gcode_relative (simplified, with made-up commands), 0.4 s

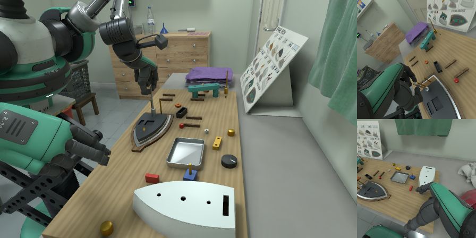R 418 -288 153, -17 57 -80, 98 2 -20, 96, tips 15 -9 124, 23 102 126, 7 103 125, -10 40 66, -21 39 60. L 440 47 124, 0 0 -100, -7 -100 0, 5, tips 18 -32 106, 18 -62 107, 6 -43 74, -10 -40 66, -21 -39 59. Base. Camera 669 -532 364, -21 85 -48, 98 21 -4

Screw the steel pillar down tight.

T2 G91 G1 X-0.9 Y-1.8 Z0.2 A0.2 B0.2 C12.0 S5.3
